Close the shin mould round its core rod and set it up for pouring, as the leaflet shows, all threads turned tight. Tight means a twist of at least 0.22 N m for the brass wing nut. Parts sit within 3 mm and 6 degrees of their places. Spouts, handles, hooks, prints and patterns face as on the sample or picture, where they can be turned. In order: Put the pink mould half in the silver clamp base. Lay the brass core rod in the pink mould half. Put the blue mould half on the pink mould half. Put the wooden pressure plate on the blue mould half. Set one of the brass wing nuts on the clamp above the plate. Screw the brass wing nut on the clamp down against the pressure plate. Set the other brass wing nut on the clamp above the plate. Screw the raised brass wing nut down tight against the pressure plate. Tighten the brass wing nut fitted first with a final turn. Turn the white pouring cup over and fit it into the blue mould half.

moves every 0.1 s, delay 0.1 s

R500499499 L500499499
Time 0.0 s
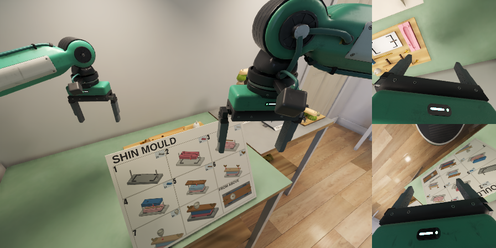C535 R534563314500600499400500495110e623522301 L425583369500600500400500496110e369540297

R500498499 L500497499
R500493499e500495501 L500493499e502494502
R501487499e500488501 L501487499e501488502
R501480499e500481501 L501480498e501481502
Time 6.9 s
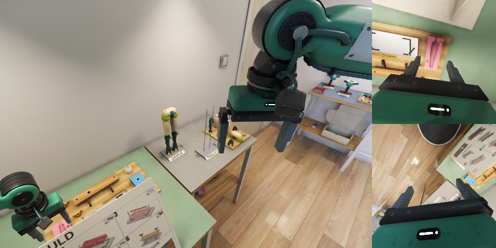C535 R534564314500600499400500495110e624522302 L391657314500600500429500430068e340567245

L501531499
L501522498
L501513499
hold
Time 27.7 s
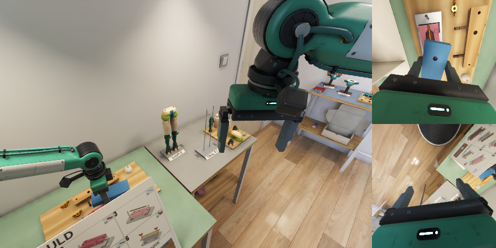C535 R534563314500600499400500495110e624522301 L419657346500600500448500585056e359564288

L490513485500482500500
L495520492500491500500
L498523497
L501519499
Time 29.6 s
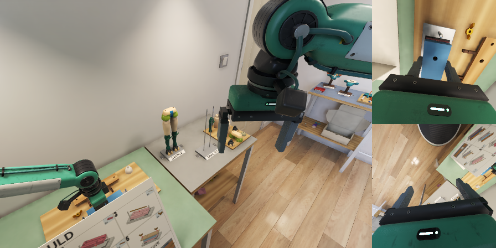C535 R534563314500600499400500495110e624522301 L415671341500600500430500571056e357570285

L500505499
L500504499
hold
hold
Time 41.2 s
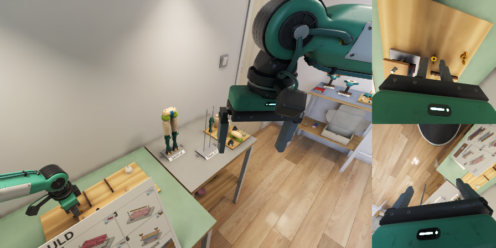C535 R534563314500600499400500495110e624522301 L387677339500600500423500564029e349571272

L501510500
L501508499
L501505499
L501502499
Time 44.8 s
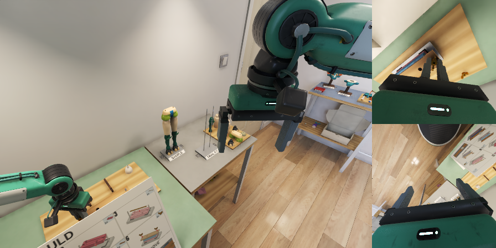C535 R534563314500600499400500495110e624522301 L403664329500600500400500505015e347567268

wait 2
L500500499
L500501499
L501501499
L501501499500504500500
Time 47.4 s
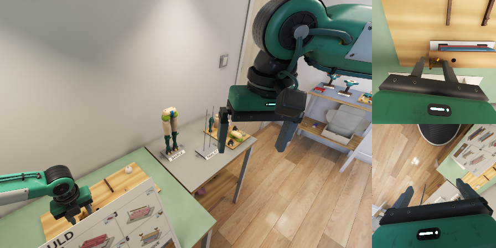C535 R534564314500600499400500495110e624522301 L403665329500600499567501574046e347567269

L501500499500437500500e500504500
L501499499500438500500
L501498499500438500500
L501499499499438500500e501502502
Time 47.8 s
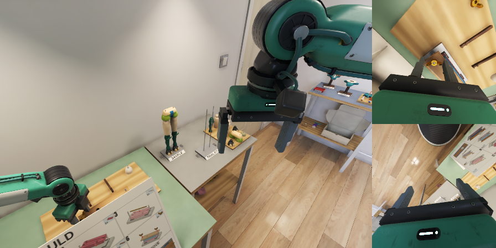C535 R534563314500600499400500495110e624522301 L403665329500600500495500600046e347568268

L500500499499437501500
L501499500500438501500
L501499499500438500500e501503501
L501498499500442500462
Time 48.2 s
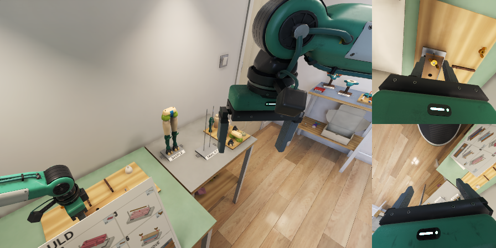C535 R534563314500600499400500495110e624522301 L403665329500600499419500559046e347569268

L500499499500461500500
L501500499500487500500
L501499499500521500500
L501499499500547500500
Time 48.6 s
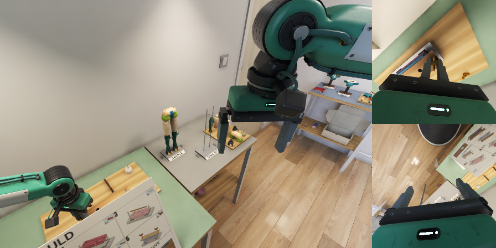C535 R534564314500600499400500495110e624522302 L403665329500600499400500508015e347570267

L501499499501560500500e501496503
L501499499501563500500
L501499499500563500500
L501499499500563500500e502495505
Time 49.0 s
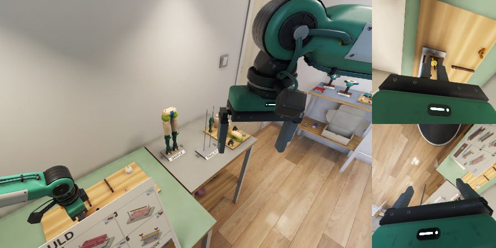C535 R534563314500600499400500495110e624522301 L403665329500600500433500574014e347569268

L501499499500563500500
L501499499500563500500
L501499499500562500500
L501499499500563500500e502496505
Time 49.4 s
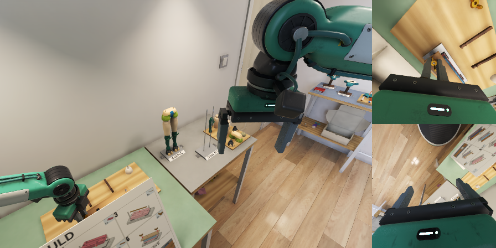C535 R534564314500600499400500495110e624523301 L403666329500600500517501599014e347568269

L501499498500563499500
L501499498500563499500
L501499498500562500500e501497503
L501499498501554500532
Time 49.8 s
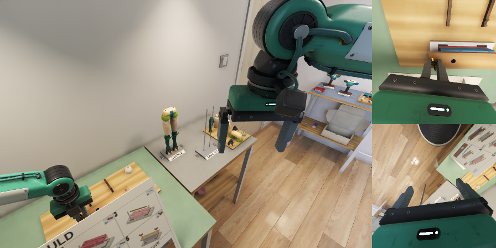C535 R534563314500600499400500495110e624522301 L403665329500600499592500539014e348566269

L501499498500513500500
L500498499500468500500e500502500
L500499499500443500500
L500499499500438500500e501503501
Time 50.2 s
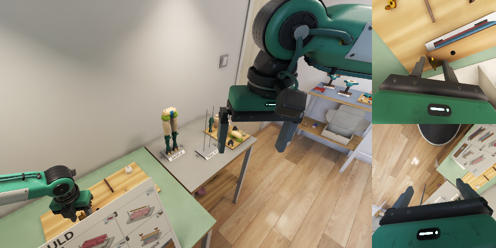C535 R534563314500600499400500495110e624522302 L403665329500600500596500528046e347566269

L501499499500438500500
L501499500500438500500
L501499499499438500500e501503502
L501499499499437500500
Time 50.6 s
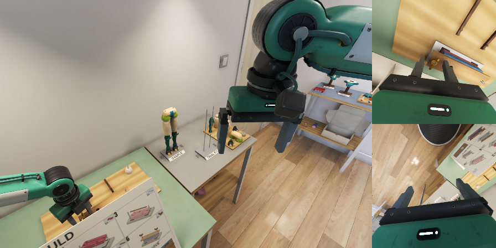C535 R534564314500600499400500495110e624523302 L403666329500600500539500592046e347568268

L501499500500437500500
L500499499500437501500e500503500
L500499499500438501500
L501499499500438500500
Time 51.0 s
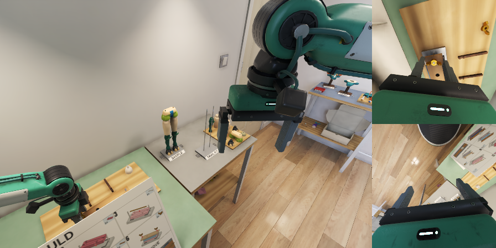C535 R534563314500600499400500495110e624522301 L403665329500600500452500588046e347568268

L501499499500438500500e500503500
L501499499500442500462
L501498500500461500500
L501499499500488500500
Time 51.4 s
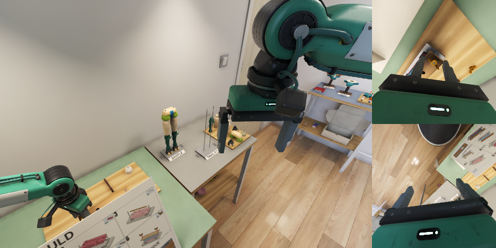C535 R534563314500600499400500495110e624522301 L403665329500600500401500512034e347570267

L500499499500521500500e501497503
L501500499500547500500
L501500499500560500500
L501500499500563500500e502496505
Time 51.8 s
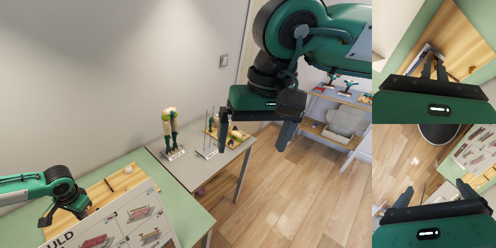C535 R534563314500600499400500495110e624522301 L403665329500600500407500538014e347569268

L501500499500563500500
L501499499500563500500
L501499499500563500500e501497503
L500499499500563499500
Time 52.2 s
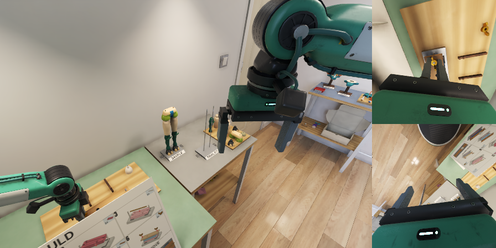C535 R534563314500600499400500495110e624522302 L403665329500600499472500596014e347568268

L500499499500563499500
L500499499501562500500e501495503
L500499499501562500500
L500499499501562500500
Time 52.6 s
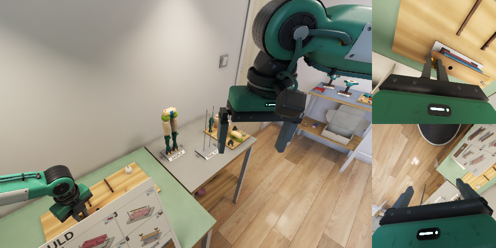C535 R534564314500600499400500495110e624522301 L403665329500600499558501582014e347567269

L500499499500563500500e501498503
L500499499500559500500
L500499499500538500500
L500499499500515500500
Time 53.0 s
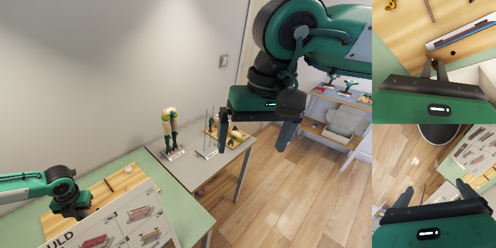C535 R534563314500600499400500495110e624522301 L403665329500600499600500500014e348565270

hold
hold
L500499499500475500532e501499502
L500499499500451500500
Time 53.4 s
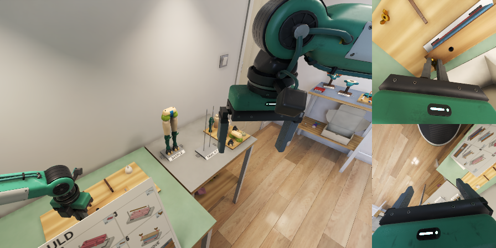C535 R534563314500600499400500495110e624522301 L403665329500600499600500495014e348565270

L500499499500439500500
L501499499500438500500e500503500
L501499499500437500500
L501499499500438500500
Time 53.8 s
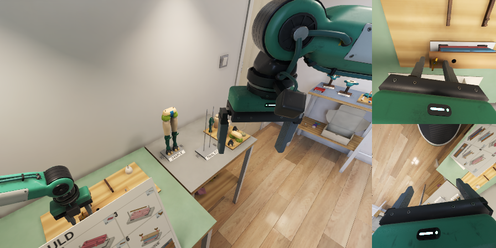C535 R534564314500600499400500495110e624523302 L403666329500600500575500566046e347567269

L501499499499438500500e501502502
L501499500499438500500
L501499500500438501500
L501499499500437501500
